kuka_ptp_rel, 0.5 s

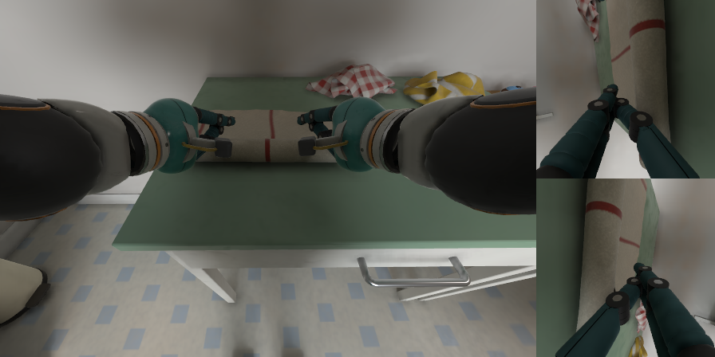R joints 60 50 -90 123 -11 -69 97, 464 -81 855, 83 27 -49, 46 16 87, 0, tips 0 22 143, 12 20 157, -12 19 157. L joints 55 51 -85 124 -12 -67 93, 462 86 856, 84 -27 -48, -45 15 -88, 0, tips 0 -20 142, 12 -19 157, -12 -21 157. Torso joints 487. Base. Head 0 49. Camera 186 0 1042, 66 0 -75, 0 -100 0

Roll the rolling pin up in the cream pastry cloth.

R: PTP_REL {A1 -1.17, A2 -0.62, A3 -0.32, A4 -0.35, A5 -1.42, A6 -0.32, A7 0.21}
R: SET_thumb({thumb_x 0.0, thumb_y 0.9, thumb_z -0.1})
L: PTP_REL {A1 -1.23, A2 -0.42, A3 -0.38, A4 -0.35, A5 -1.60, A6 -0.05, A7 0.32}
L: SET_thumb({thumb_x 0.0, thumb_y 1.7, thumb_z 3.5})
L: SET_index({index_x 0.0, index_y 0.2, index_z -1.1})
